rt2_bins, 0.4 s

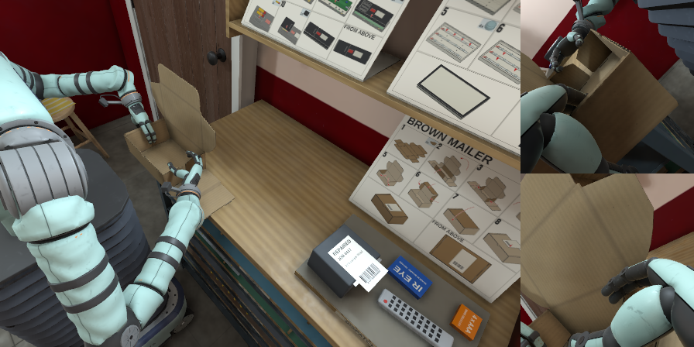R 340 -84 925, 2 99 -12, 99 0 15, 50, tips 19 10 105, 18 73 105, 5 73 105. L 343 136 876, 0 -17 -99, 0 99 -17, 50, tips 12 -9 104, 18 -71 105, 4 -71 106. Base. Camera 47 -661 1536, 52 45 -72, 71 -70 7

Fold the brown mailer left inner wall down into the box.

0 128 128 128 128 128 128 83 128 128 128 128 128 128 128 128 128 129 125 126 140 128 128 116 128 124 128 128 126 128 128 127 127 128 128 128
